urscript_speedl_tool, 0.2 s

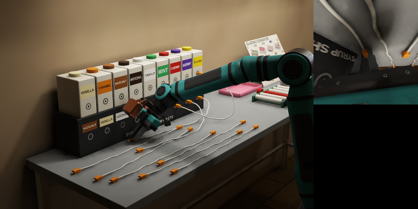R -105 679 1715, -63 75 -21, 49 17 -85, 14. Camera 700, 0 30 95, 100 2 0

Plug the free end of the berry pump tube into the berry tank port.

speedl(in_tool([-0.019, 0.022, -0.067, 0.00, 0.00, 0.00]), a=5)
rq_move(238)
